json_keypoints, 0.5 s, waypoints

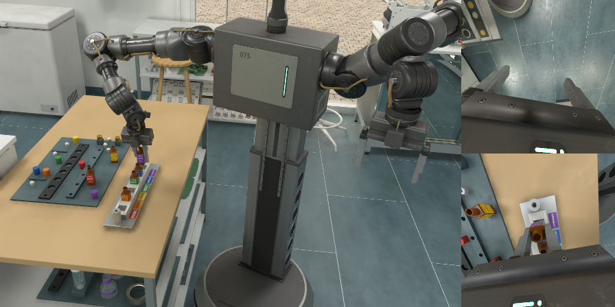R 191 -455 102, -24 -10 -97, -38 93 0, 27. L 437 437 481, 0 0 -100, 0 100 0, 110. Base. Camera 1307 474 990, -77 -37 -52, -46 89 4
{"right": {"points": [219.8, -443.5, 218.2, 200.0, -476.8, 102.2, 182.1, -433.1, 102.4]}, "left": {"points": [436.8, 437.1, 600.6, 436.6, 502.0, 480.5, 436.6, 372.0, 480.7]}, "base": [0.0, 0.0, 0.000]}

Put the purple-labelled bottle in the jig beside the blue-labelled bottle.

{"right": {"points": [219.1, -443.8, 206.0, 197.8, -472.6, 89.9, 183.6, -437.1, 90.0]}, "left": {"points": [435.7, 436.6, 601.1, 435.7, 501.4, 481.0, 435.7, 371.4, 481.2]}}
